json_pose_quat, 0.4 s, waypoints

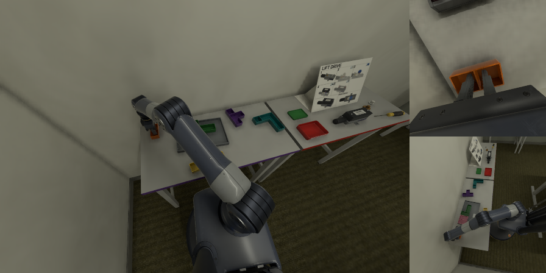R 573 389 24, 0 -1 -100, -99 -10 0, 21. Base. Camera 13 146 712, 57 -8 -82, -13 -99 0
{"arm": {"position": [0.573, 0.389, 0.024], "rotation": [0.002, 0.742, -0.670, 0.002], "gripper": 0.021}, "base": [0.000, 0.000, 0.000]}

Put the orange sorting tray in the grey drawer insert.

{"arm": {"position": [0.574, 0.389, 0.022], "rotation": [0.001, 0.742, -0.670, 0.002]}}
